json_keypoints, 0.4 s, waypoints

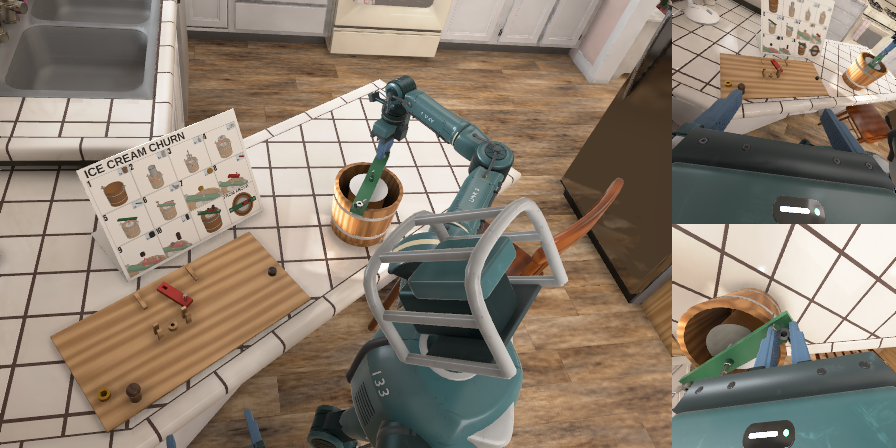R 192 -710 195, 0 0 -100, -47 -88 0, 16. L 357 165 298, 44 -77 -45, -84 -53 10, 110. Base. Camera 227 438 1150, 3 -66 -75, -97 -21 15
{"right": {"points": [192.2, -709.8, 315.1, 200.6, -693.7, 195.1, 183.4, -725.8, 195.1]}, "left": {"points": [304.0, 258.4, 352.6, 302.2, 130.8, 304.3, 411.5, 200.2, 291.9]}, "base": [0.0, 0.0, 0.000]}

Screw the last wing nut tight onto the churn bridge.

{"right": {"points": [191.8, -709.7, 315.1, 197.3, -701.5, 195.1, 185.9, -717.9, 195.1]}, "left": {"points": [303.7, 258.5, 352.7, 302.0, 130.9, 304.4, 411.2, 200.2, 292.0]}, "base": [-0.2, 0.0, 0.000]}
